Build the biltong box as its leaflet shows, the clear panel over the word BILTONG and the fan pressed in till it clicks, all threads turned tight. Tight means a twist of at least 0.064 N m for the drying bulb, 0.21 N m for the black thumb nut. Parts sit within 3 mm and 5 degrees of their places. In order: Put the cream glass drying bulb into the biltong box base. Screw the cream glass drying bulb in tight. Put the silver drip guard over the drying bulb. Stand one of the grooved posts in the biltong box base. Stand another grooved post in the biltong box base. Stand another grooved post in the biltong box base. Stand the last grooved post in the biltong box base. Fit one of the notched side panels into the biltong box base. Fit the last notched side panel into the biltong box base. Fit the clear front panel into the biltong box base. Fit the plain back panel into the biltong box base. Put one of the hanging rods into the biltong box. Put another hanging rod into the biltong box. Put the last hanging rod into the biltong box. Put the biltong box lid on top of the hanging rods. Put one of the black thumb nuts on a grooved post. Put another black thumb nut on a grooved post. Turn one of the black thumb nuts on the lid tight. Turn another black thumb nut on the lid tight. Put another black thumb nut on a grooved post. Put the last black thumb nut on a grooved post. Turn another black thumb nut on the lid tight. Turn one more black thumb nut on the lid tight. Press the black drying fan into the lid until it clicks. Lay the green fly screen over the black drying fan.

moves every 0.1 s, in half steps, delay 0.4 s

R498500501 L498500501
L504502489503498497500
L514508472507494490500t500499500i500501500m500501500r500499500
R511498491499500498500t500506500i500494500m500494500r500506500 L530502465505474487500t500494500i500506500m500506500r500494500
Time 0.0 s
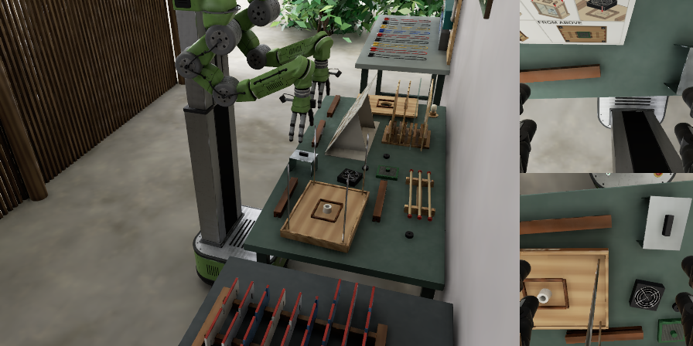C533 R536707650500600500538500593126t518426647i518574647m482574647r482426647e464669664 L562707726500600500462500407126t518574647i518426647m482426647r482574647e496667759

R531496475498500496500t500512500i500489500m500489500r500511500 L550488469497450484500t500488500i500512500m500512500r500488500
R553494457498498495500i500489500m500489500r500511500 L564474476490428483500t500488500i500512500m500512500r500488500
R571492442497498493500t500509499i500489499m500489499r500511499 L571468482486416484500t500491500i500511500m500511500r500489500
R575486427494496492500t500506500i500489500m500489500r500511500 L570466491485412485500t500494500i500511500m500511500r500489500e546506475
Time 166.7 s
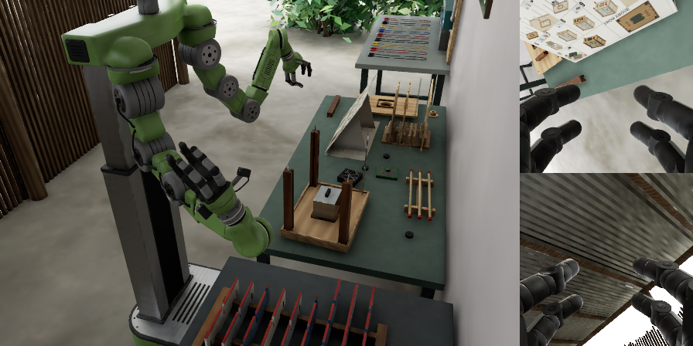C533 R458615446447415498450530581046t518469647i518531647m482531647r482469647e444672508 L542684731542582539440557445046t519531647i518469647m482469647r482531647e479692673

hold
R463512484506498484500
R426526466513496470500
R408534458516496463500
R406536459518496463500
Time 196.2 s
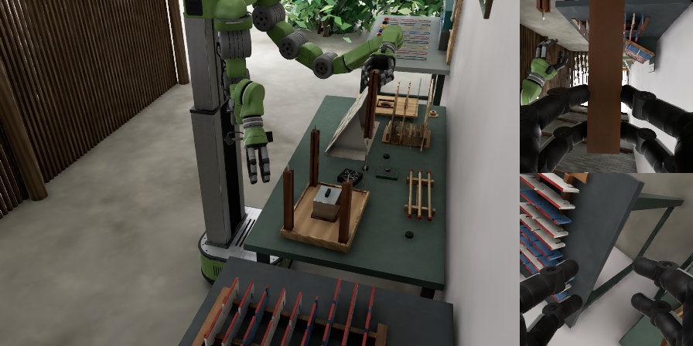C533 R495685532508582443487557581046t518469647i518531647m482531647r482469647e479675632 L595647622458530414590500456021t519517646i518480646m482481646r482517646e566665715

L499596504
L499596504
L499596502
L499594502
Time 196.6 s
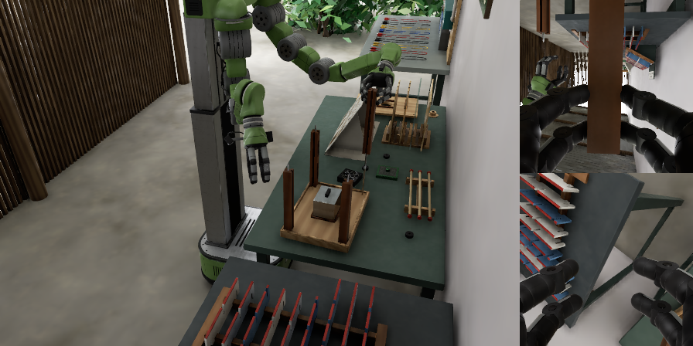C533 R495685532508582443487557581046t518469647i518531647m482531647r482469647e479675632 L595662622458530414590500456021t519517646i518480646m482481646r482517646e562672718

L499594502
L499584504
L499570504
L499550502500498498500
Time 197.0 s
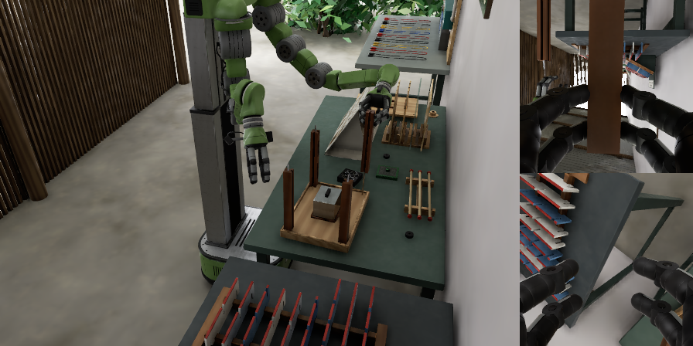C533 R495685532508582443487557581046t518469647i518531647m482531647r482469647e479675632 L595685622458530414590500456021t519517646i518480646m482481646r482517646e559677720

L497534503
L497526503
L499522504
L499516502
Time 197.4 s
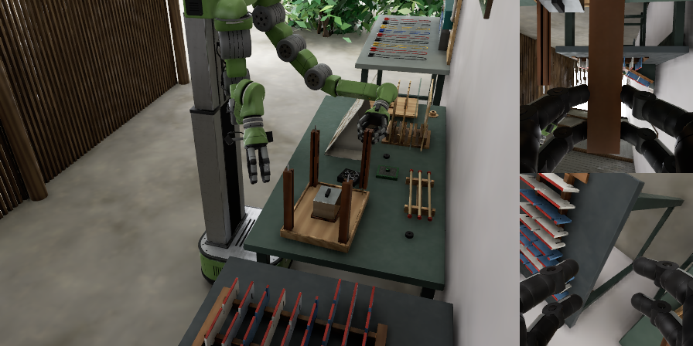C533 R495685532508582443487557581046t518469647i518531647m482531647r482469647e479675632 L595703622458529414590500456021t519517646i518480646m482481646r482517646e558679720

L499508502
hold
hold
L499498504
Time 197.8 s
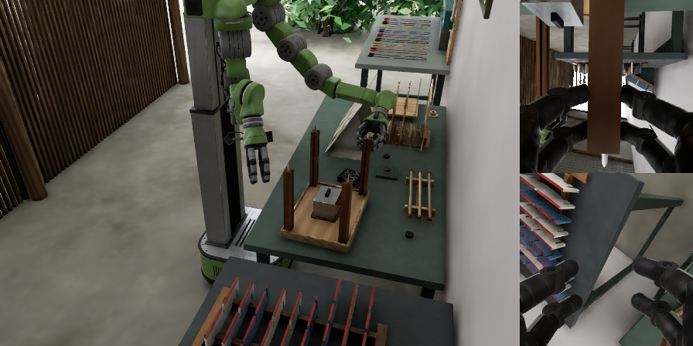C533 R495685532508582443487557581046t518469647i518531647m482531647r482469647e479675632 L595710622459529414590499456021t519517646i518480646m482481646r482517646e558678720

Lt500476490i500539477m500532485r500465480
L499498502t500492497i500515494m500512496r500487495
Lt500501500i500499500m500500501r500500501
Lt500501500m500499500r500501500
Lt500501500i500499500m500499500r500501500
Lt500502499i500499499m500498499r500501499
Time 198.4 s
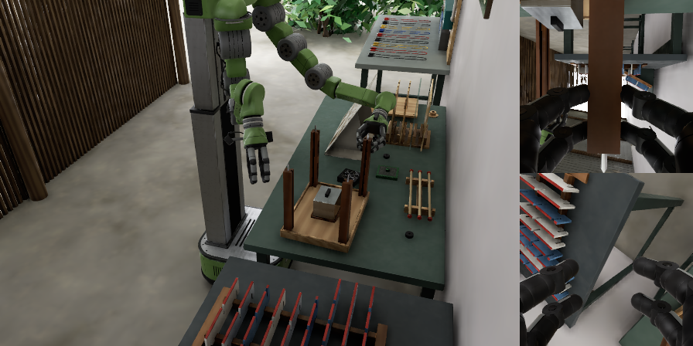C533 R495685532508582443487557581046t518469647i518531647m482531647r482469647e479675632 L595711622459530414590499457022t519517647i518480646m482481646r482518646e559678720

L499498502t500506500i500495500m500495500r500505500
Lt500514500i500488500m500487500r500512500
Lr500513500
Lt500508500i500494500m500493500r500509500
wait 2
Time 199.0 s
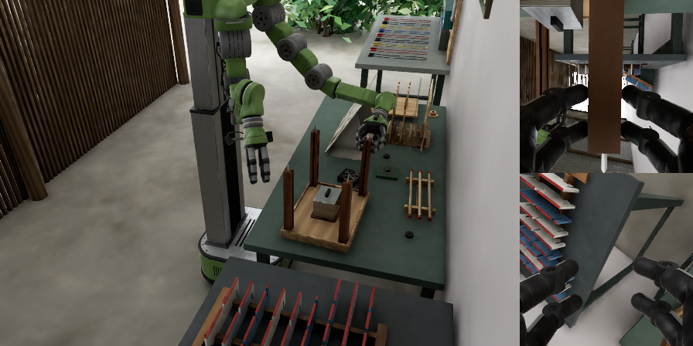C533 R495685532508582443487557581046t518469647i518531647m482531647r482469647e479675632 L595711622459530414590499457029t519521646i518476646m482477646r482521646e559678720

hold
hold
L508490525
L519478547496500501500t500497500i500503500m500502500r500497500
L528454557487500505500t500491500i500508500m500508500r500492500
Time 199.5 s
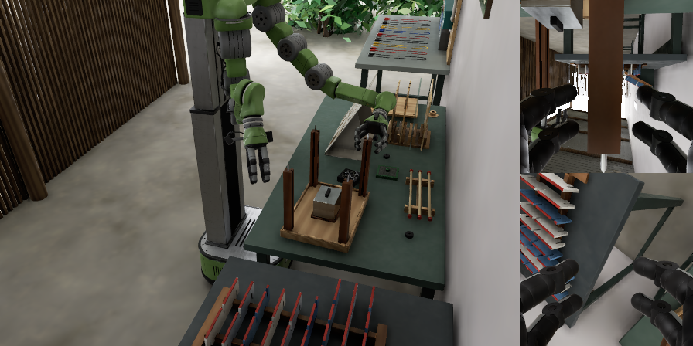C533 R495685532508582443487557581046t518469647i518531647m482531647r482469647e479675632 L595711622459530414590499457050t519533647i518467646m482467646r482533647e559678720

L529428553478500510500t500488500i500512500m500511500r500488500
L523410538468498512500t500488500i500512500m500511500r500488500
L518406522464498515500t500495500i500505500m500506500r500495500
L514404515463498515500t500496500i500505500m500504500r500495500
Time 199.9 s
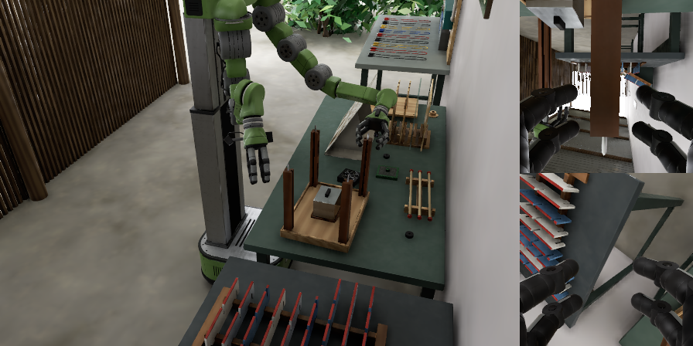C533 R495685532508582443487557581046t518469647i518531647m482531647r482469647e479675632 L598708627459528413590499457048t519532647i518468647m482468646r482532647e559680723

L516400515461498516500i500502500m500501500r500498500
L514402515461498516500t500493498i500509497m500508498r500490497
L514400515460498514500t499500500i500502500m500501500r500499500
L515404521460498514500m500502500
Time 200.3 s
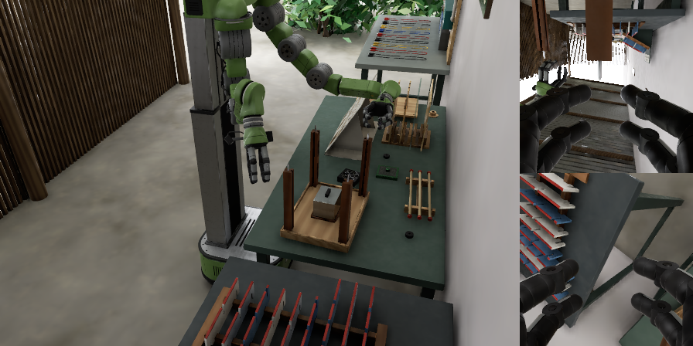C533 R495684533508582443487557581046t518469647i518531647m482531647r482469647e479675632 L603689634458505409591498458025t519520647i518479647m482479646r482521647e561680727

L517406527458498514500m500499501
L520412540458498514500
L523416554460498514500
L525418562460498514500i500499500
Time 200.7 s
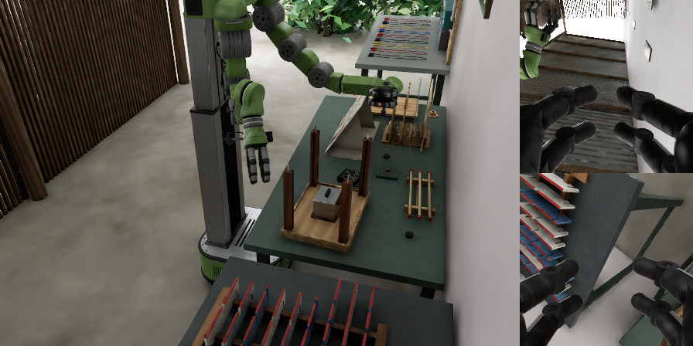C533 R495685532508582443487557581046t518469647i518531647m482531647r482469647e479675632 L606669636461477411592496460016t518516646i518484646m482483645r482515646e562679728

L526420566458498512500
L526422566458498512500
L526422566460498512500
L526420566460498512500
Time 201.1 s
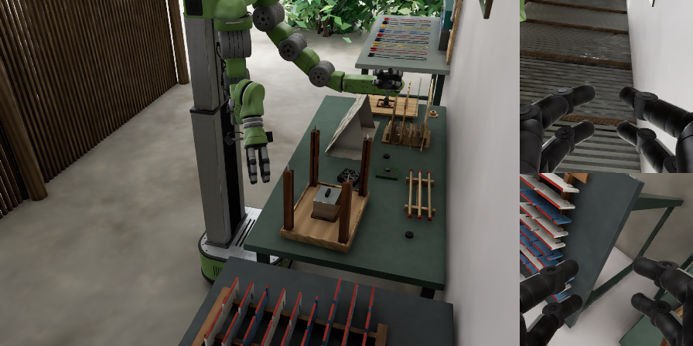C533 R495685532508582443487557581046t518469647i518531647m482531647r482469647e479675632 L611650645465450421593494463020t518518647i518483646m482482646r482518647e563679729

L526422566458498512500
L525432570458496512500
L525442578460496512500
L525456587459498510500
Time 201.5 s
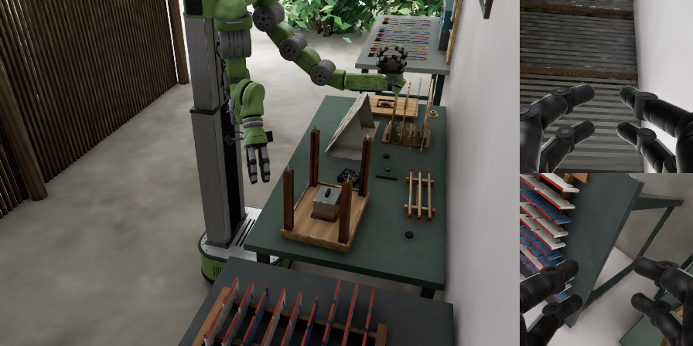C533 R495685532508582443487557581046t518469647i518531647m482531647r482469647e479675632 L616636657470430435594492465021t518518647i518482646m482482646r482518647e565678730

L526464592459498510500
L527468594457498510500
L527468594457498510500
L527468594457498510500
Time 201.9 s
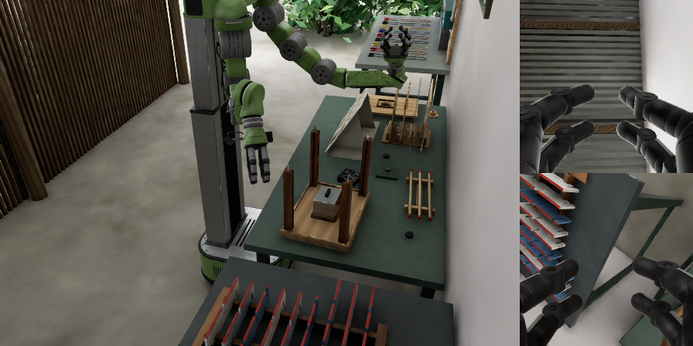C533 R495685532508582443487557581046t518469647i518531647m482531647r482469647e479675632 L623620674478411460595490470021t518518647i518482647m482482646r482518647e565677731

L525470595459498510500
L525472595459498510500
L525476595459498510500
L522490593457498510500
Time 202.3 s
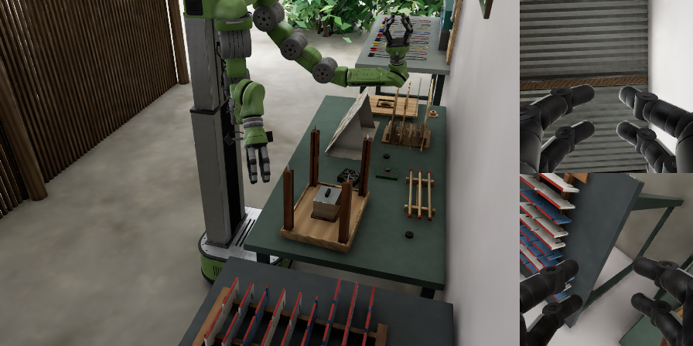C533 R495685532508582443487557581046t518469647i518531647m482531647r482469647e479675632 L628614691484403483596489474021t518518647i518482647m482482646r482518647e567676732

L522504591457498510500
L519516588457498510500
L518520582461498509500
L511514553475500506500
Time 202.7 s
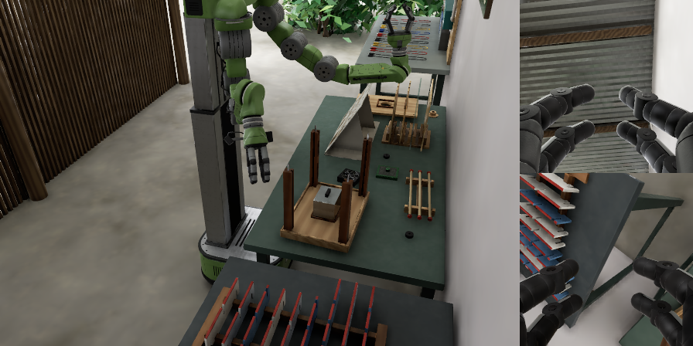C533 R495685532508582443487557581046t518469647i518531647m482531647r482469647e479675632 L635608713492401514597489479021t518518647i518482647m482482646r482518647e568674733

L503504522
hold
L497500503498500500500
hold
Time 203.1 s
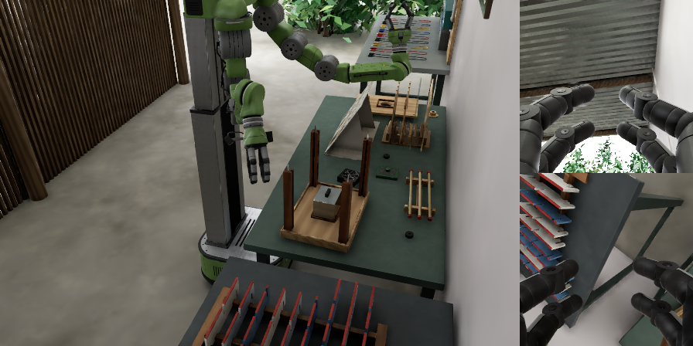C533 R495685532508582443487557581046t518469647i518531647m482531647r482469647e479675632 L640612731497408540598490484021t518518647i518482647m482482646r482518647e569674733

L500500508496500501500
L507508537484500504500
L514516569470498505500
L519520588461498507500
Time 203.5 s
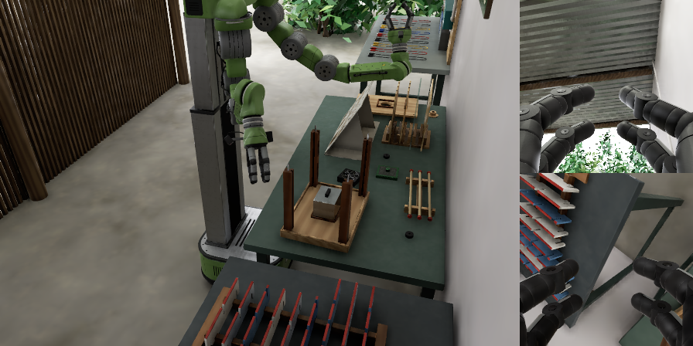C533 R495685532508582443487557581046t518469647i518531647m482531647r482469647e479675632 L640612732498409542598490484021t518518647i518482647m482482646r482518647e569674733

L520522590459498510500
L519528586459500510500
L517534578459500510500
L513544565457500508500
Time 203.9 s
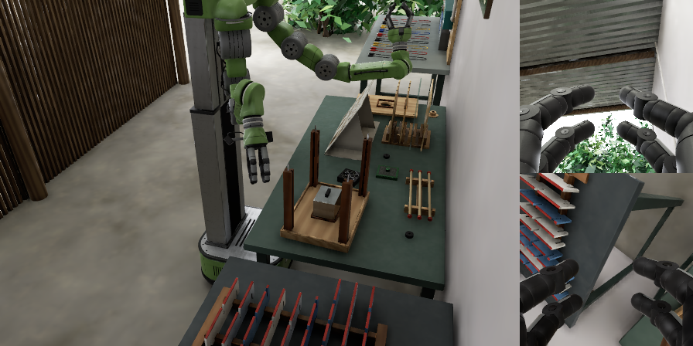C533 R495685532508582443487557581046t518469647i518531647m482531647r482469647e479675632 L642614741500416554599491486021t518518647i518482647m482482646r482518647e569673734

L512554557457500510500
L513560553459500510500
L512560551459500510500
L512558551459500508500
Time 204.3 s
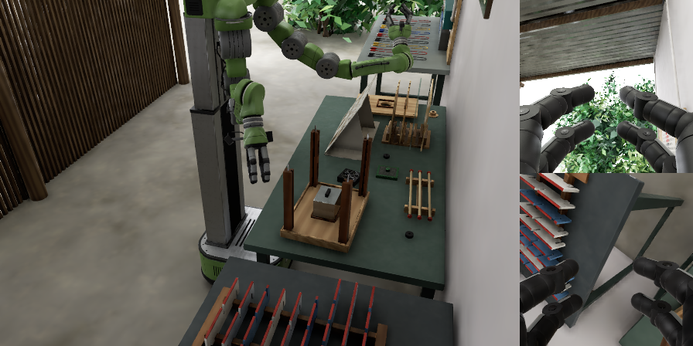C533 R495685532508582443487557581046t518469647i518531647m482531647r482469647e479675632 L646621758505434575599494489021t518518647i518482647m482482646r482518647e571672735

L510556551459500508500
L510558551457500508500
L511558547457502508500
L510560535459502510500
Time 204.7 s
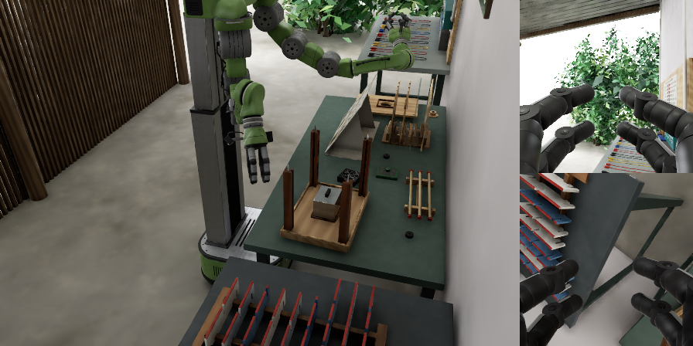C533 R495685532508582443487557581046t518469647i518531647m482531647r482469647e479675632 L649633767508455589599497490021t518518647i518482647m482482646r482518647e571671736

L508562523459502510500
L506562509459504510500
L504562501459504508500
L503564497459504508500
